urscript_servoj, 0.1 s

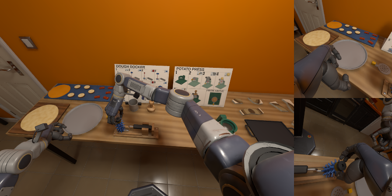R joints -6 75 -75 35 106 -90 -98, 501 73 145, 0 0 -100, -72 70 0, 35, tips 15 22 124, 24 72 126, 6 72 125, -10 40 66, -22 39 59. L joints 104 51 -100 116 41 -48 64, 465 314 170, 37 -49 -79, -81 -59 -1, 29, tips 16 -16 107, 16 -77 107, 6 -44 74, -10 -40 66, -22 -39 60. Torso joints 692. Base. Head -12 46. Camera 113 -15 695, 68 -15 -72, -21 -98 0
servoj([-0.0980, 1.3076, -1.3165, 0.6061, 1.8537, -1.5747, -1.7116]) # right
rq_move(161) # right
set_thumb([0.015, 0.022, 0.124]) # right
set_index([0.024, 0.072, 0.126]) # right
set_middle([0.006, 0.072, 0.125]) # right
set_ring([-0.010, 0.040, 0.066]) # right
set_little([-0.022, 0.039, 0.059]) # right
servoj([1.8189, 0.8918, -1.7442, 2.0202, 0.7209, -0.8400, 1.1145]) # left
rq_move(177) # left
set_thumb([0.016, -0.016, 0.107]) # left
set_index([0.016, -0.077, 0.107]) # left
set_middle([0.006, -0.044, 0.074]) # left
set_ring([-0.010, -0.040, 0.066]) # left
set_little([-0.022, -0.039, 0.060]) # left
set_torso([0.692])
set_base([0.000, 0.000, 0.0000])
set_head([-0.2126, 0.7977])

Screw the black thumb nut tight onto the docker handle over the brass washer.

servoj([-0.0967, 1.3056, -1.3160, 0.6077, 1.8528, -1.5700, -1.7042]) # right
rq_move(187) # right
set_thumb([0.015, 0.026, 0.124]) # right
set_index([0.024, 0.066, 0.126]) # right
set_middle([0.006, 0.067, 0.125]) # right
set_ring([-0.010, 0.040, 0.065]) # right
set_little([-0.021, 0.039, 0.059]) # right
set_middle([0.006, -0.044, 0.073]) # left
set_little([-0.021, -0.039, 0.059]) # left
set_base([0.000, 0.000, -0.0001])
